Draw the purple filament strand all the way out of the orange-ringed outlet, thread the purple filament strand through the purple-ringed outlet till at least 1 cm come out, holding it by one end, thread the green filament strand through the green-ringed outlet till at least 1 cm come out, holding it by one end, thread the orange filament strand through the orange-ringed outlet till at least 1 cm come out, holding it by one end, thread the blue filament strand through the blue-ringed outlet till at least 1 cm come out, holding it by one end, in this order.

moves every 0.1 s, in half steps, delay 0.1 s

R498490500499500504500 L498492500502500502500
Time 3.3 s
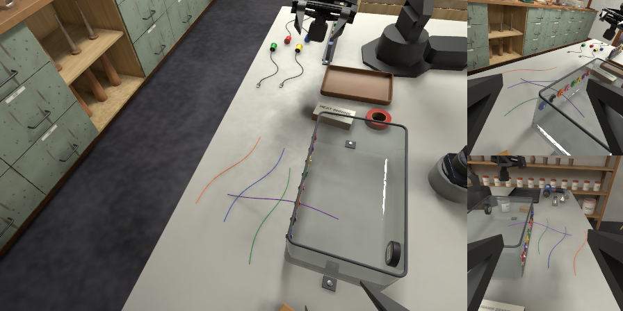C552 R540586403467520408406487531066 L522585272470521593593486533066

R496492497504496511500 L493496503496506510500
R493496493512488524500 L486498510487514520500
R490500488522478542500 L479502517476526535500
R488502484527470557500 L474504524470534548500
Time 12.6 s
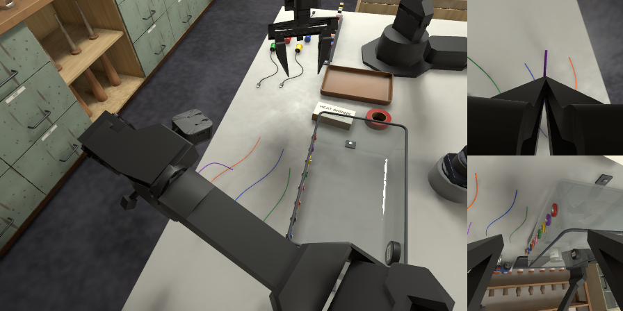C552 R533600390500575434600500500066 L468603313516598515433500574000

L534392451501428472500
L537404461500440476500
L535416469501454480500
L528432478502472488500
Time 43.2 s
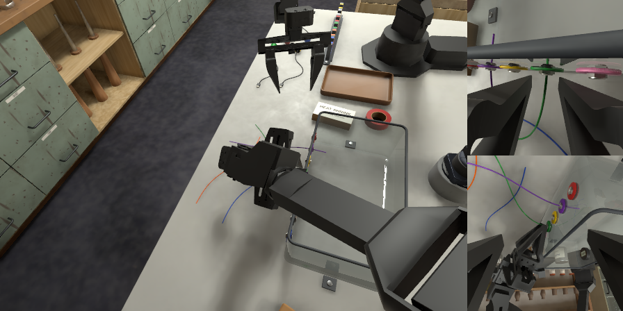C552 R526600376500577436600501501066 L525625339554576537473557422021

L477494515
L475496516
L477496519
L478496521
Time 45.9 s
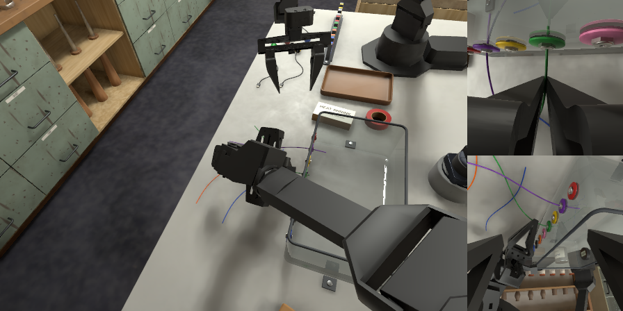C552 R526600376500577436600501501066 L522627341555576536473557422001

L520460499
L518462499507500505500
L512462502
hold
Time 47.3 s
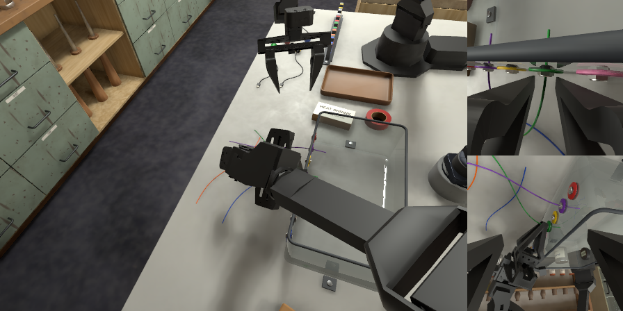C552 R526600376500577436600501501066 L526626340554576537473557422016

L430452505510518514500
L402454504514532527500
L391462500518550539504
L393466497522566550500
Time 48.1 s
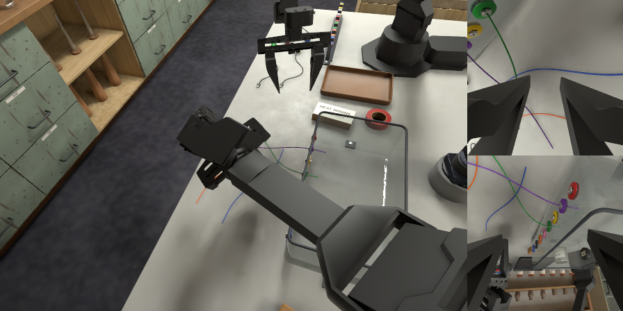C552 R526600376500577436600501501066 L499620338537590522415543468026

L407488475505584558503
L407488475501584557500
L407490477495580554500
L408490481492578551500
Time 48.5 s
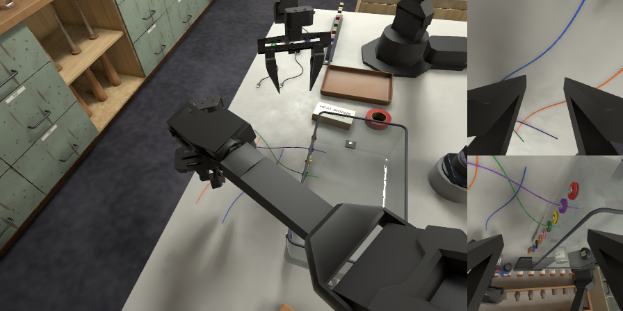C552 R526600376500577436600501501066 L488620334519598511402518510029

L413494488488570547500
L424502496485562540500
L438514508487550532500
L454524519490536525500
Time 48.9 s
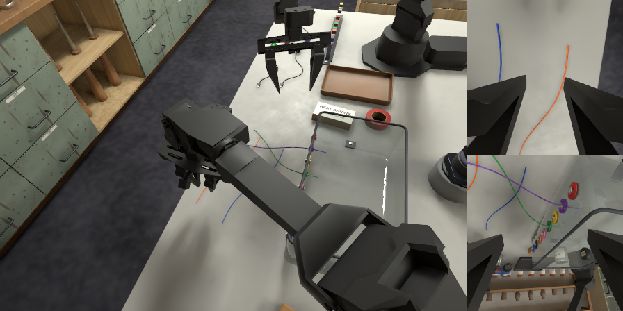C552 R526600376500577436600501501066 L474623331498600501412498547029

L470520521495522515500
L483508517498510510500
hold
hold
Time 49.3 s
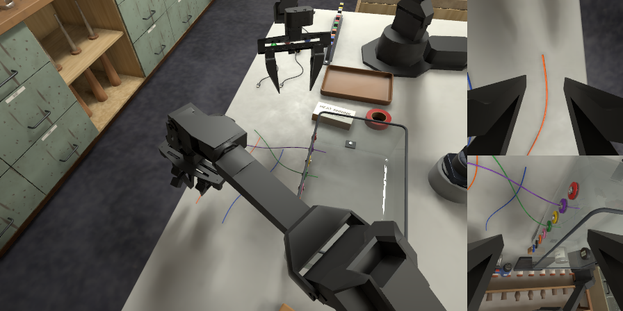C552 R526600376500577436600501501066 L470628333491599496419494558029

hold
L498488512505484505487
L499498516505470507482
L501516518505466505500
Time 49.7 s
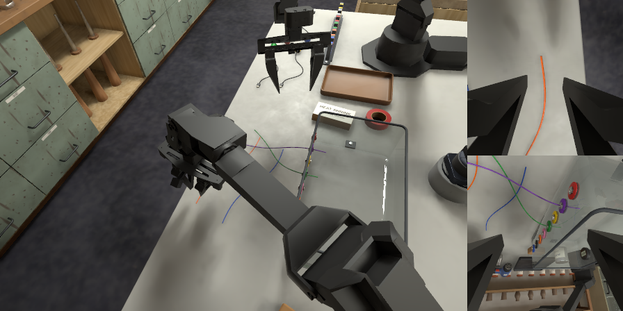C552 R526600376500577436600501501066 L469629334490599496415494552019

L501530518503478505500
L500532514
L496524512
L495512507
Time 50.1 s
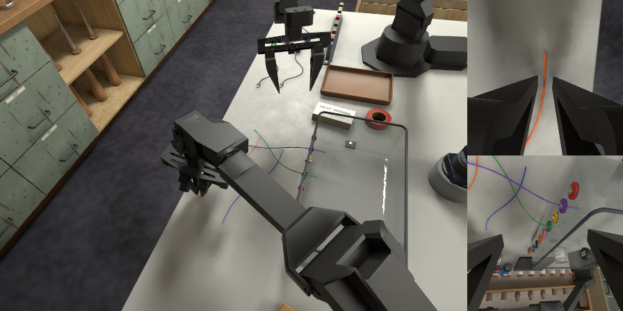C552 R526600376500577436600501501066 L470635335490599495410493544011

L497502506502498502500
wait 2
L494488509505498505500
L492476515507500507497
L490474515
hold
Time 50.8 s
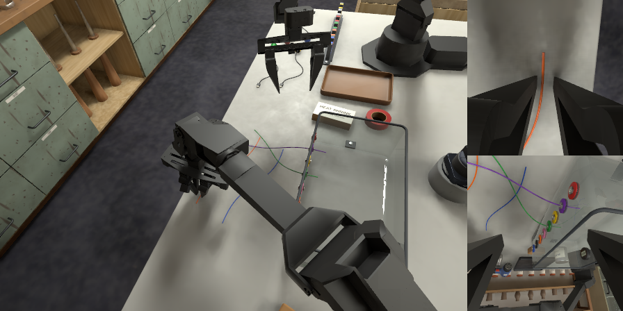C552 R526600376500577436600501501066 L469636336489599496410492543009

L494476509505500505497
hold
L497480508504500503497
hold
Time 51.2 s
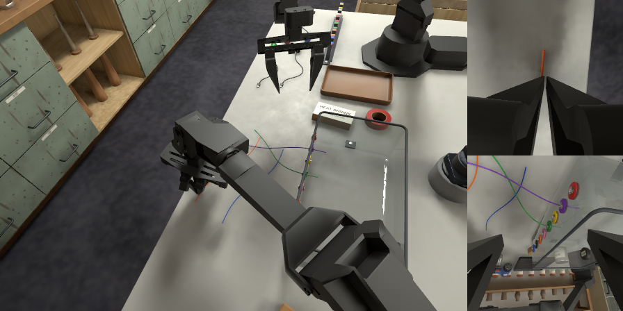C552 R526600376500577436600501501066 L469635336488599497410490543000

hold
hold
L497480508506500503516
hold
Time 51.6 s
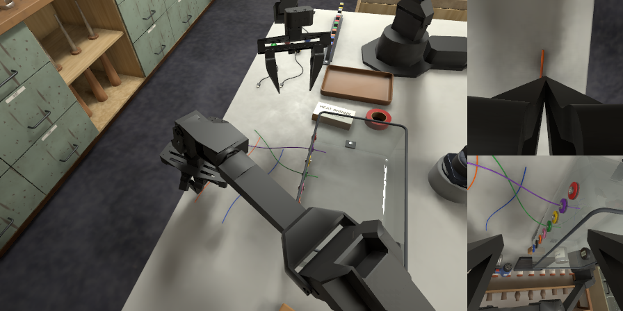C552 R526600376500577436600501501066 L469635336488599497410490543000

hold
L497480506
hold
hold
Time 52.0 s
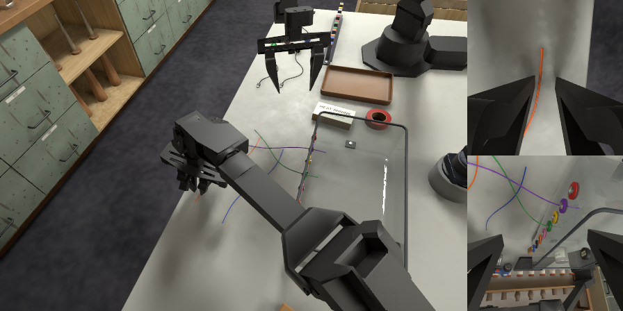C552 R526600376500577436600501501066 L469635337488599497410490543016

hold
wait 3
L502444502505500505505
L506414499507500505513
L511392496
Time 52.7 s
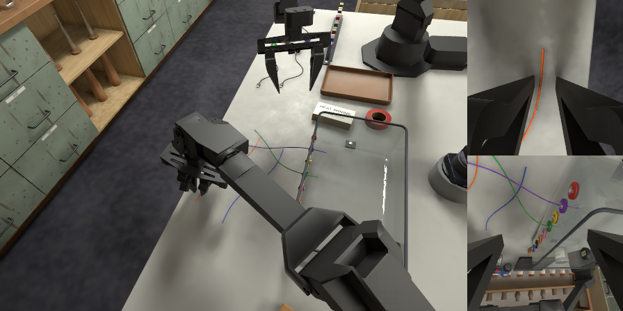C552 R526600376500577436600501501066 L469635336488599497410491543025

L509382495507500505500
L502424498504500503500
L497472504500500500500
L493490507
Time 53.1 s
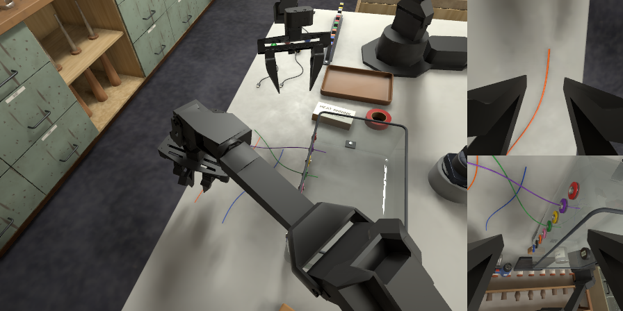C552 R526600376500577436600501501066 L471626335489599496410491543029

hold
hold
hold
L495506503502506500488
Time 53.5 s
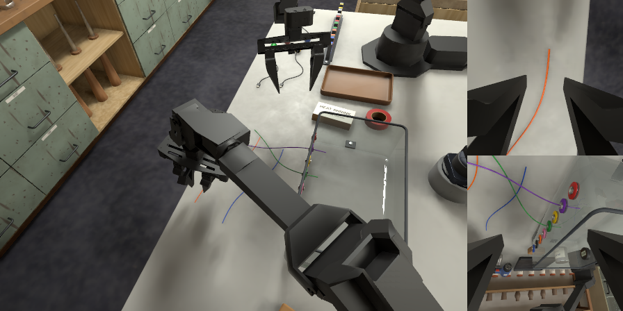C552 R526600376500577436600501501066 L470628335489599496410492543029

L495524503500508498483
L495538505500510498500
L493536505
L489524506
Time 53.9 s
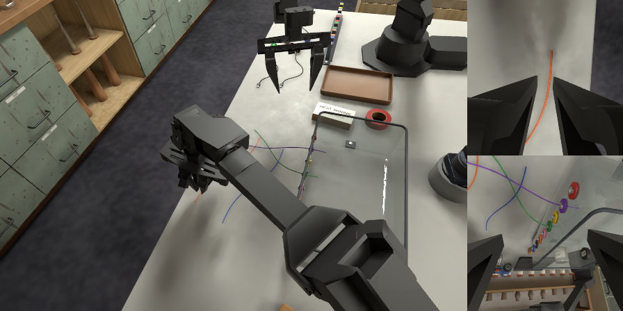C552 R526600376500577436600501501066 L471633335491599495412495546012

L489518504
hold
L492506501
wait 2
L489492506505498505500
L484482510507498507500
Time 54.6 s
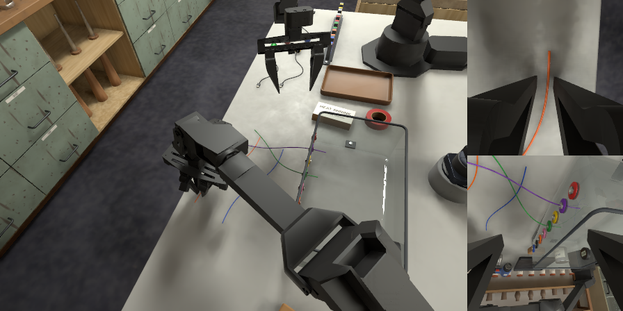C552 R526600376500577436600501501066 L470636336491599496412494548013

L484478510
L486478510507498507497
L489478506505500505496
hold
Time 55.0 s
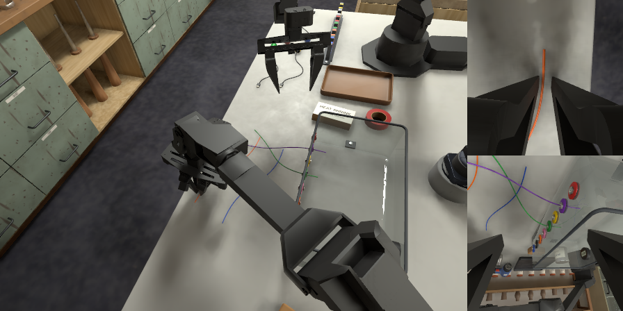C552 R526600376500577436600501501066 L469636337489599497412492547006

L491480505505500505497
hold
hold
hold
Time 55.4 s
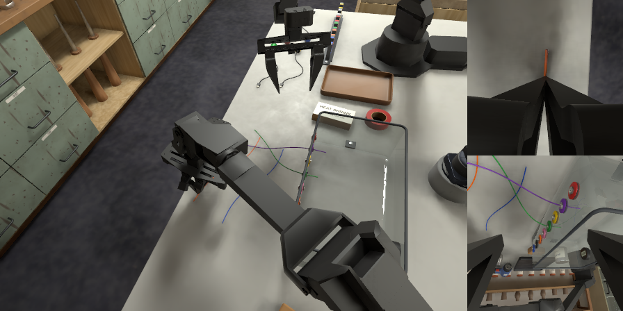C552 R526600376500577436600501501066 L469636337489599497412491547000

hold
R488486474 L498456498506496501500
R480486450 L505432495510492500500
R474486425495500505500 L520416489513480492500
R472488412 L531404487516466486500
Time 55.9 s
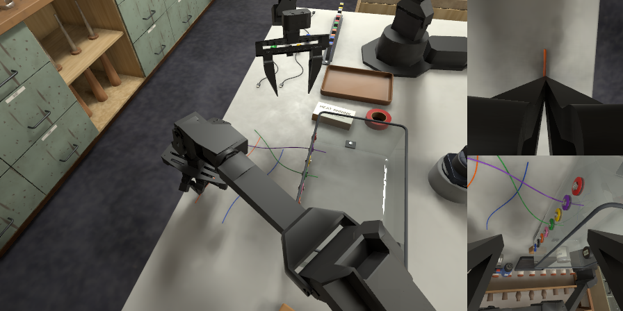C552 R524600372500577436600500501066 L470635336491600497411493545000

R473488417495500505500 L536402492520448479500
R475488429 L540410492519436471500
R481486452 L543418497519428460500
L544420501517424456500
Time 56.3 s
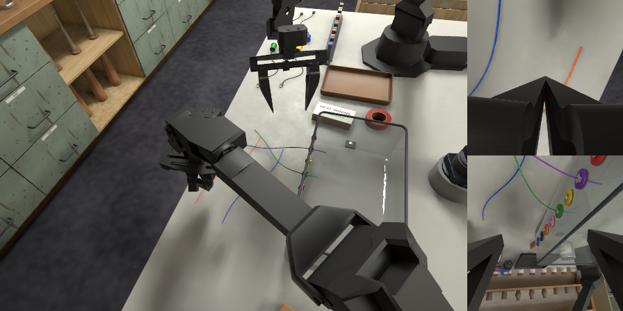C552 R521601360500576435600501501066 L477627334506600503402505517000

L548422504516422452500
L552424504512422449500
L558432503511422447500
L565444500507424446500
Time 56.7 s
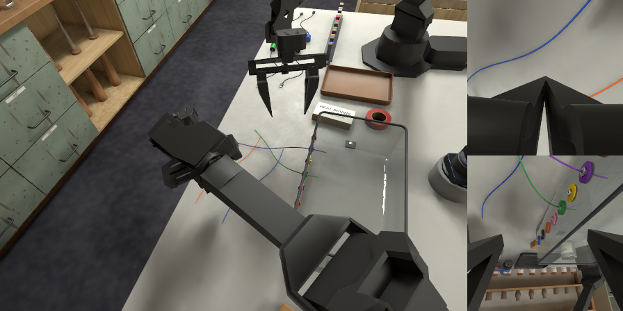C552 R521601359500576435600501501066 L487622333533593516413537468000

L574458494502424450500
L581472487500426451500
L584484481497434457500
L579488476498442465500
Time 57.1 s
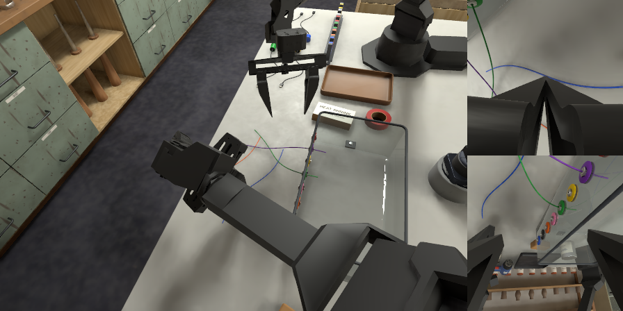C552 R521601359500576435600501501066 L500623331550581530448556435000

L571486477498456475500
L560482481501468484500
L542476489503482492500
L529472497
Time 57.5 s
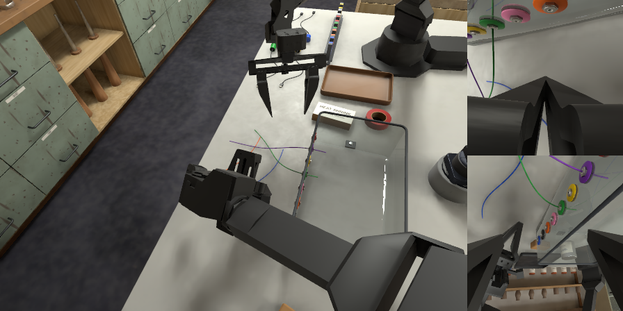C552 R521601359500576435600501501066 L510626326554575537471559424000

L520468501
L513468504
L507468505
hold
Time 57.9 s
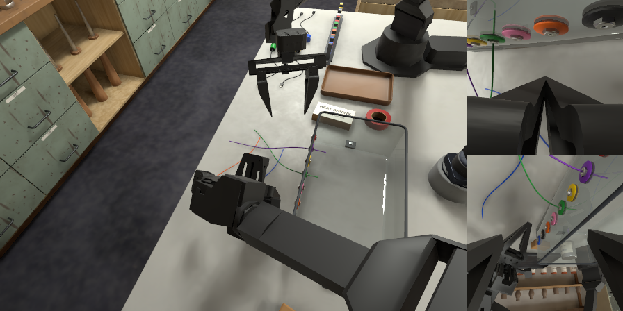C552 R521601359500576435600501501066 L513626326554575538472559424000

hold
hold
L499468508507500505516
hold
hold
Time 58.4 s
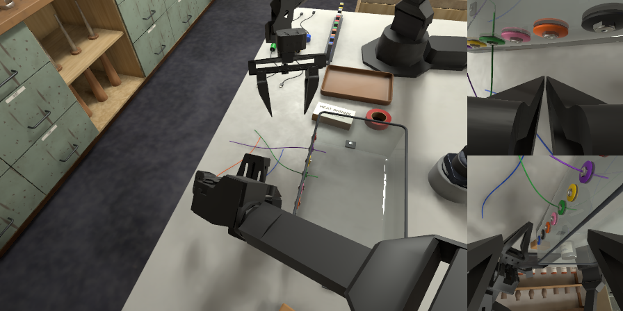C552 R521601359500576435600501501066 L513626325554575538472559424010

hold
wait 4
L485466506507502507500
L461460502505504509500
L431454503509514520503
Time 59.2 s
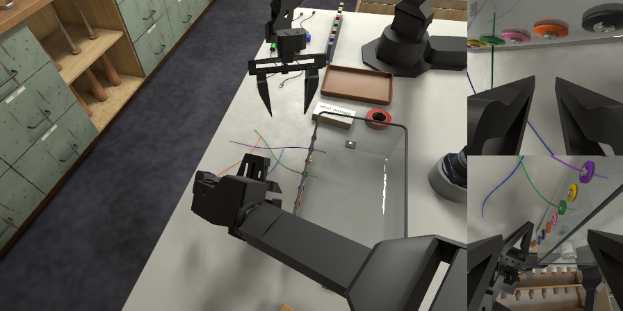C552 R521601359500576435600501501066 L512625326554575538471559424016

L402452506513524534500
L393464513518538552503
L397470522521550568500
L408476530522560577503
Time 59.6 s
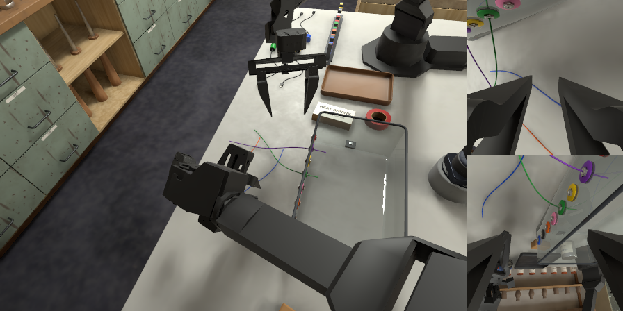C552 R521601359500576435600501501066 L498620327543583535445555437020

L415482535519564580500
L423484538517568582503
L425486536513570581500
L426486535511572581500
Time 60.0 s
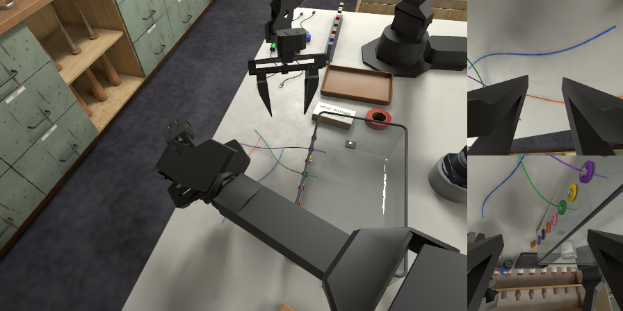C552 R521601359500576435600501501066 L485620331517593532408527470026

L424484532507572580500
L426486531504572578503
L433492528498570575500
L443500525495566568500
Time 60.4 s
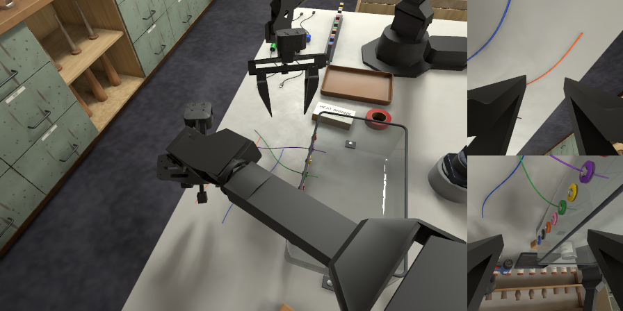C552 R521601359500576435600501501066 L474620335491594532402486511029

L452510523494558560500
L467522519494548550500
L480534513496536540500
L491532509497524528500
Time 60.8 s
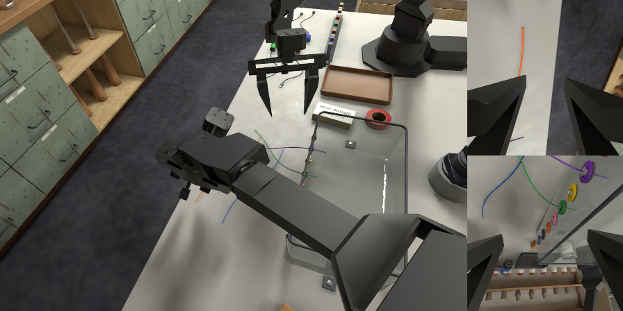C552 R521601359500576435600501501066 L468625337473590534417461540029

L497518508499514516500
hold
hold
hold
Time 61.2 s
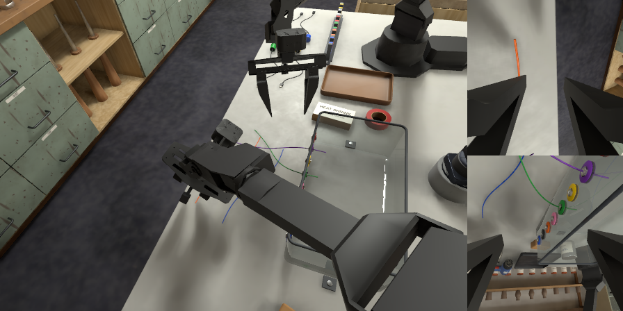C552 R520601359500576435600501501066 L468628338470589535422456545029

L508498515504502503478
L514506525504502503470
L519518531
L519526531503502505500
L515528523
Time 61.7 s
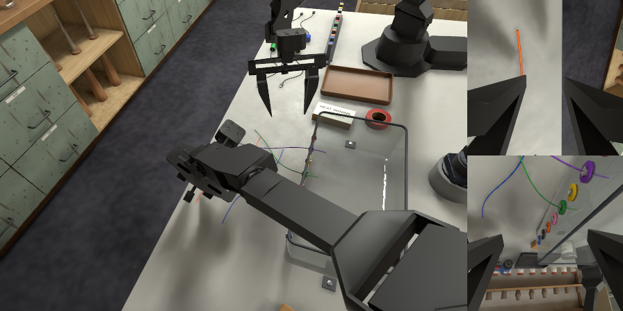C552 R520601359500576435600501501066 L470632341470589535423456545021

L506522511
L506496501505502505500
L511470492507500505500
L521460483
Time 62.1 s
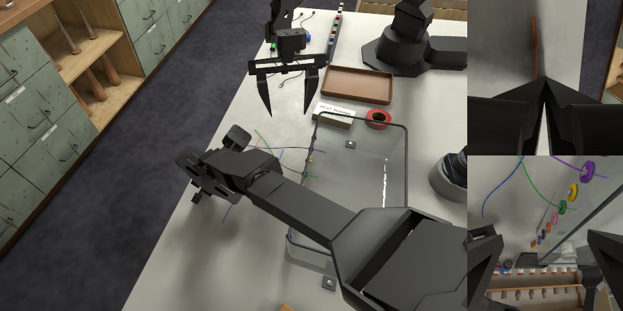C552 R520601359500576435600501501066 L472636341469588536424454546000

L531460473
L531462473
L528458476
L516442488
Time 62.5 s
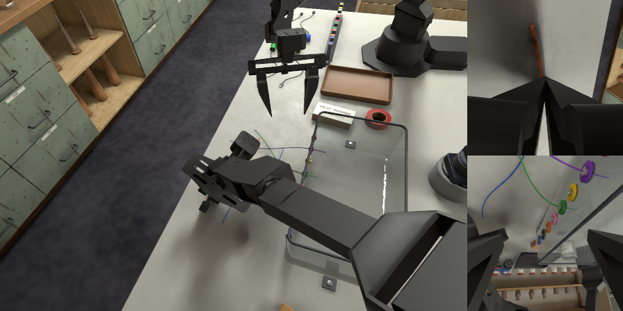C552 R520601359500576435600501501066 L477636335469588536423455545000

L504426501504498503511
L491432507493492493500
L481446505481484481522
L478456500470478473500
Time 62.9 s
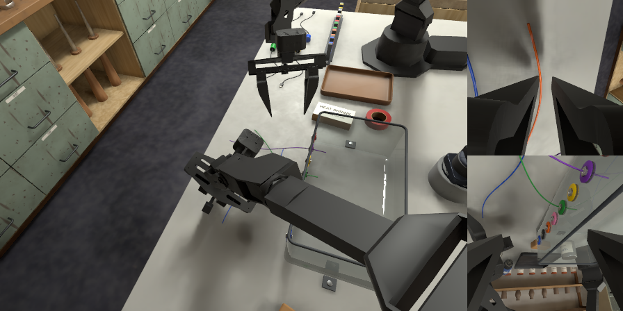C552 R520601359500576435600501501066 L477630334472591531420460544019

L480472489461472465511
L483470477459470467500
L489468470460470471500
L493476470465474478500
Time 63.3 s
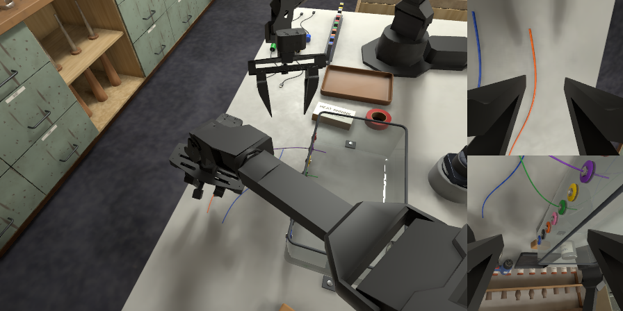C552 R520601359500576435600501501066 L476628332486599508409484538030

L496486477474478484500
L496490487485486492500
hold
hold
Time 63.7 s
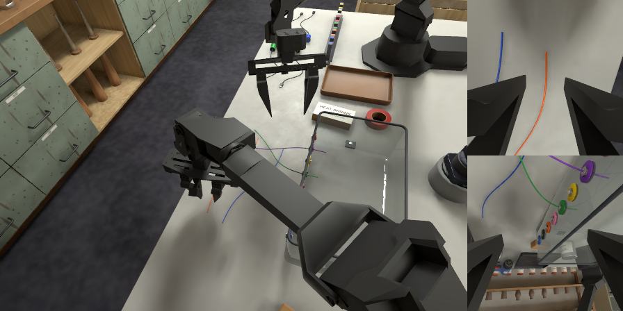C552 R520601359500576435600501501066 L476629328497600492404499529030

L494482501502498502500
hold
hold
L494496509502496502487
L495510515502492502482
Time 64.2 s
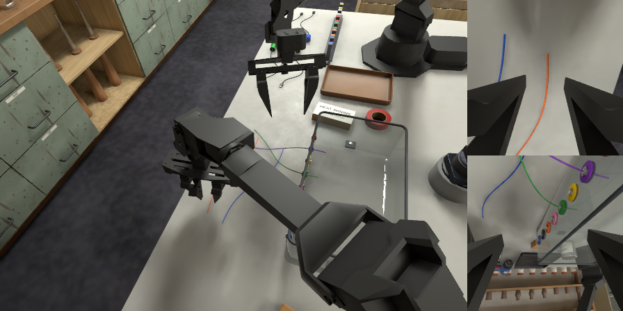C552 R520601359500576435600501501066 L476629328497600491404500529030

L497526516500492502500
L500532512
L502528511
L501520508
